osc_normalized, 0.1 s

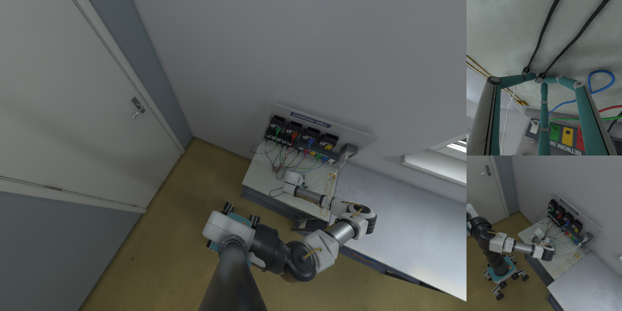R 538 -321 778, 34 -46 -82, 80 60 0, 14, tips 0 -26 200, 6 3 200, -6 4 200. Base. Camera 37 17 1937, 38 18 -91, 41 -91 -1

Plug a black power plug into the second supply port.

[-0.002, 0.002, -0.001, 0.000, 0.000, 0.000, 0.84, 0.000, 0.000, 0.000, 0.000, 0.000, 0.000, 0.000, 0.000, 0.000, 0.000, 0.000, 0.000]
